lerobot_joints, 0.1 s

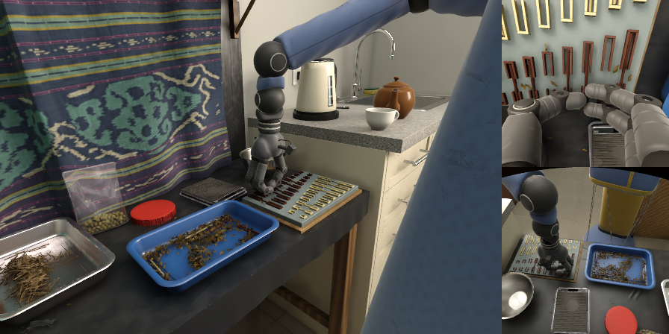R joints 106 29 -118 111 -65 3 65, 711 -99 32, 5 1 -100, -27 96 0, 0, tips 0 -11 159, 15 8 160, -15 8 161. Torso joints 567. Base. Camera 49 311 385, 83 -45 -34, -49 -87 -4
{"j1.pos": 106.2, "j2.pos": 28.7, "j3.pos": -117.8, "j4.pos": 111.5, "j5.pos": -65.5, "j6.pos": 2.9, "j7.pos": 65.0, "grip.pos": 0, "thumb_x.pos": 0.0, "thumb_y.pos": -10.5, "thumb_z.pos": 159.1, "index_x.pos": 15.2, "index_y.pos": 8.5, "index_z.pos": 160.5, "middle_x.pos": -15.2, "middle_y.pos": 8.4, "middle_z.pos": 160.5, "t1.pos": 566.8, "forward.pos": 0.0, "left.pos": 0.0, "turn_left.pos": 0.0}

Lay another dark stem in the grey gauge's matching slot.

{"j1.pos": 106.2, "j2.pos": 28.7, "j3.pos": -117.8, "j4.pos": 111.5, "j5.pos": -65.5, "j6.pos": 2.9, "j7.pos": 65.0, "grip.pos": 0, "thumb_x.pos": 0.0, "thumb_y.pos": -12.5, "thumb_z.pos": 159.1, "index_x.pos": 15.2, "index_y.pos": 10.5, "index_z.pos": 160.5, "middle_x.pos": -15.2, "middle_y.pos": 10.4, "middle_z.pos": 160.5, "t1.pos": 566.8, "forward.pos": 0.0, "left.pos": 0.1, "turn_left.pos": 0.0}
